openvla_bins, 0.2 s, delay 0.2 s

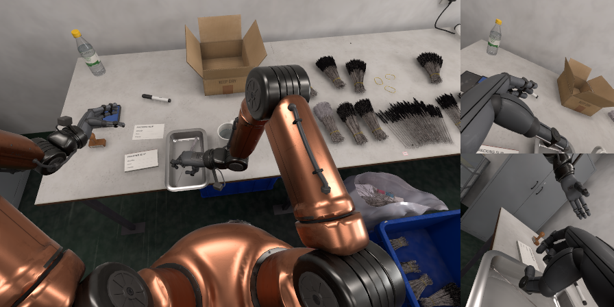R -166 58 790, -52 46 72, -84 -44 -32, 14, tips 14 21 91, 14 59 92, 5 37 62, -8 34 55. L -337 -114 695, 85 -23 48, 50 66 -57, 81, tips 13 10 103, 18 -89 104, 3 -89 105, -11 -90 102. Camera 809, 0 -50 -87

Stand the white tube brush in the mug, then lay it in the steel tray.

160 129 113 127 129 128 104 129 127 127 128 128 128 128 128 128 128 128 128 128 128 128 128 128 128 255 128 128 128 128 128 128 128 128 128 128 128 128
